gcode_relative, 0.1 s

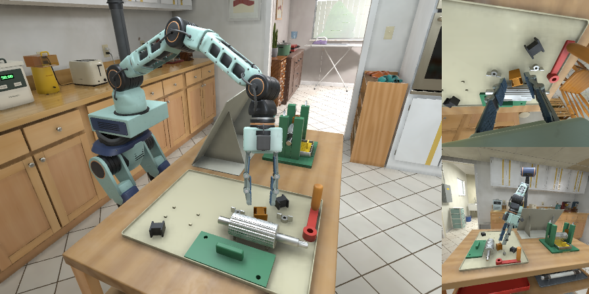R 688 -273 71, 11 -33 -94, 94 34 -1, 48. Base. Camera 824 -807 487, -38 81 -44, 91 41 -3

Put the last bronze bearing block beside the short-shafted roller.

G91 G1 X0.6 Y-0.8 Z-6.4
